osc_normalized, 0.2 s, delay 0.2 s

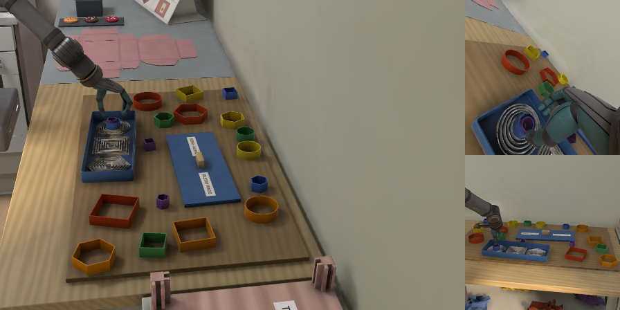R 477 -135 929, 0 1 -100, 99 16 0, 40, tips 13 13 104, 18 65 105, 3 66 105. Base. Camera 513 -1652 1661, 17 85 -50, 98 -18 3

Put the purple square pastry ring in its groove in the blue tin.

[0.069, -0.087, 0.022, 0.004, 0.003, -0.222, 0.37, 0.000, -0.006, 0.000, 0.000, -0.004, 0.000, 0.000, -0.004, 0.000, 0.000, 0.000, 0.000]
